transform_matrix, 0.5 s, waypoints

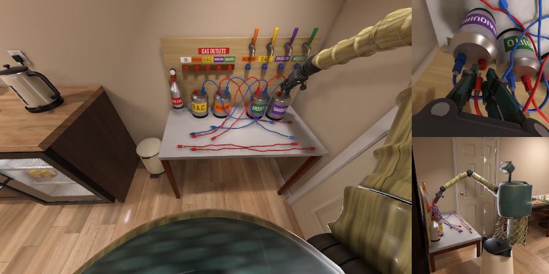R 935 -636 255, 58 0 -81, 9 99 7, 19. Base. Camera 130 -10 687, 69 -8 -72, -12 -99 0
matrix: -0.807 0.087 0.584 0.935 0.109 0.994 0.004 -0.636 -0.580 0.067 -0.812 0.255; gripper: 0.019
base: 0.000 0.000 0.000

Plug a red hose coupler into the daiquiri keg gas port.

matrix: -0.805 0.086 0.587 0.937 0.089 0.996 -0.024 -0.631 -0.586 0.033 -0.809 0.238; gripper: 0.000
